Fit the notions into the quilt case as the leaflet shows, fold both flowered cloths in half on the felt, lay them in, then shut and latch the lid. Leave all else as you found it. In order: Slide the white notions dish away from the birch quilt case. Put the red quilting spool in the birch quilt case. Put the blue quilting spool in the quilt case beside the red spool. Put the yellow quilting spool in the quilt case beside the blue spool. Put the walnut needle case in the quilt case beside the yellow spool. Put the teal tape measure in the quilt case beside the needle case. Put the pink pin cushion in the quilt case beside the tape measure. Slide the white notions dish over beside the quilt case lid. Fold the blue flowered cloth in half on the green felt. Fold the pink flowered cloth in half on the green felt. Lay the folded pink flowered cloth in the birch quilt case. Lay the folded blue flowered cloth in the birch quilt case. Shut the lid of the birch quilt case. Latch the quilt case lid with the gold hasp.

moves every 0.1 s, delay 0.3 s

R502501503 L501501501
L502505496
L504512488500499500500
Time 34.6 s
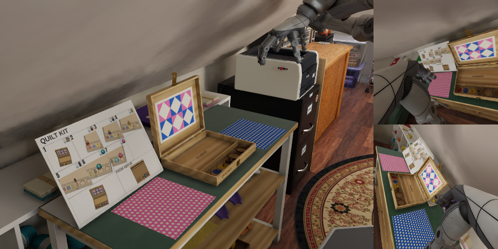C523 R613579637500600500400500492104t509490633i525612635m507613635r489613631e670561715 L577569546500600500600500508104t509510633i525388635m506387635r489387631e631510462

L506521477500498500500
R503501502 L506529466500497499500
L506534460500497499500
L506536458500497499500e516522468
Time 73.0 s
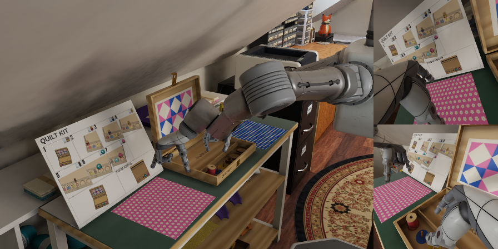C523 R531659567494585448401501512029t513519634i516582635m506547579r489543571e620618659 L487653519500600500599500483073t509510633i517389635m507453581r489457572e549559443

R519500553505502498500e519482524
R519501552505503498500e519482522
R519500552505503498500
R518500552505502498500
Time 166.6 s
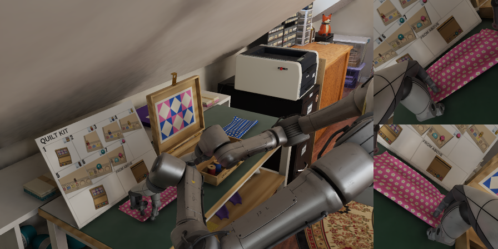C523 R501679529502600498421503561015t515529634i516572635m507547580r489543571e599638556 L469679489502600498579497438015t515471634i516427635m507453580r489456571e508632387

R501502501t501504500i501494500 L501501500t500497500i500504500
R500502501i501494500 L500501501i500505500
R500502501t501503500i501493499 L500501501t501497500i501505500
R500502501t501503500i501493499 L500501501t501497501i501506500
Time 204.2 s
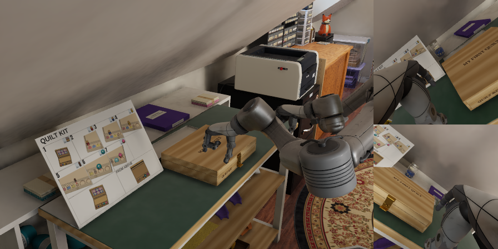C523 R590649581465591524425458551046t512508634i516593635m507547581r489543571e666656627 L525644524485598510581517444046t512492634i516407636m507453580r489456571e577593422

hold
hold
hold
hold
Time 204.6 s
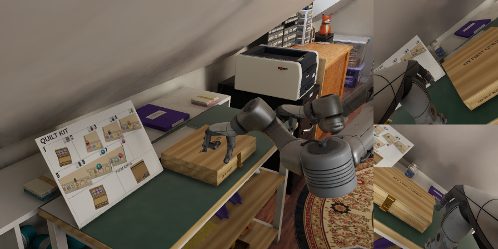C523 R590649581465590524426457551046t512508634i516593635m507547581r489543571e666656627 L526644524485598510581518444046t512492634i516407636m507453580r489456571e577593422

hold
hold
hold
hold
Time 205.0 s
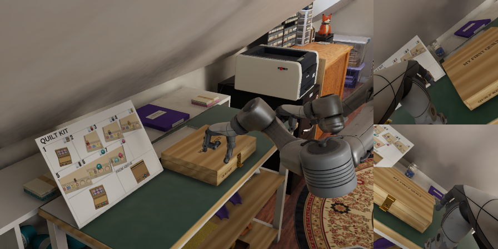C523 R590649581465590525426457551046t512508634i516593635m507547581r489543571e666656627 L526644524485598510581518444046t512492634i516407636m507453580r489456571e577593422

done
